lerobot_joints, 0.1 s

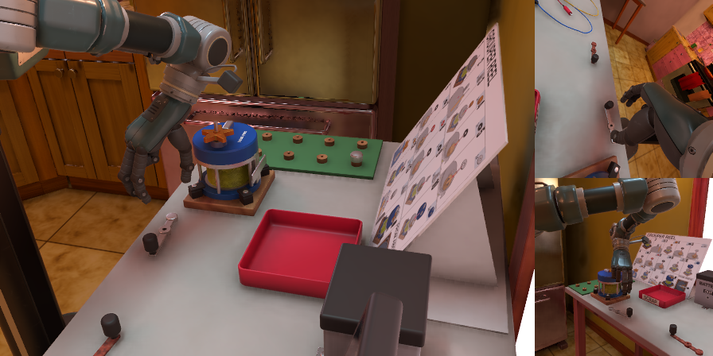R joints 109 46 -125 112 -75 101 16, 393 -239 108, 0 0 -100, -73 -68 0, 60, tips 15 10 124, 24 84 125, 6 84 125, -10 40 66, -21 39 59. Torso joints 714. Base. Camera 640 -951 554, -10 85 -52, 99 8 -6
{"j1.pos": 109.0, "j2.pos": 46.4, "j3.pos": -125.1, "j4.pos": 112.2, "j5.pos": -74.5, "j6.pos": 101.4, "j7.pos": 16.3, "grip.pos": 62, "thumb_x.pos": 15.1, "thumb_y.pos": 9.6, "thumb_z.pos": 124.2, "index_x.pos": 23.7, "index_y.pos": 84.2, "index_z.pos": 125.0, "middle_x.pos": 6.2, "middle_y.pos": 83.9, "middle_z.pos": 125.0, "ring_x.pos": -9.6, "ring_y.pos": 40.4, "ring_z.pos": 65.7, "little_x.pos": -21.0, "little_y.pos": 39.2, "little_z.pos": 59.3, "t1.pos": 714.4, "forward.pos": 0.0, "left.pos": 0.0, "turn_left.pos": 0.0}

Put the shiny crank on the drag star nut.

{"j1.pos": 109.8, "j2.pos": 47.1, "j3.pos": -127.4, "j4.pos": 116.4, "j5.pos": -80.7, "j6.pos": 100.9, "j7.pos": 10.5, "grip.pos": 62, "thumb_x.pos": 15.7, "thumb_y.pos": 8.9, "thumb_z.pos": 124.3, "index_x.pos": 23.5, "index_y.pos": 84.9, "index_z.pos": 124.9, "middle_x.pos": 6.2, "middle_y.pos": 83.7, "middle_z.pos": 124.9, "ring_x.pos": -9.6, "ring_y.pos": 40.5, "ring_z.pos": 65.4, "little_x.pos": -20.8, "little_y.pos": 39.2, "little_z.pos": 59.3, "t1.pos": 714.9, "forward.pos": 0.0, "left.pos": 0.2, "turn_left.pos": 0.0}
